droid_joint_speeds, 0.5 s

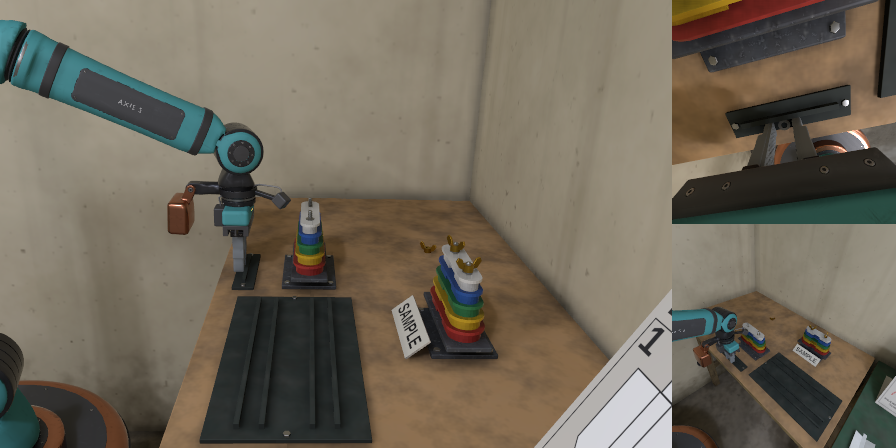R joints -27 -8 123 0 65 -164, 488 221 18, 0 0 -100, 20 -98 0, 24. Camera 830 -779 465, -15 93 -33, 99 17 3

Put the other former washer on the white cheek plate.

[0.00, -0.01, -0.04, 0.00, 0.06, 0.01, 0.94]
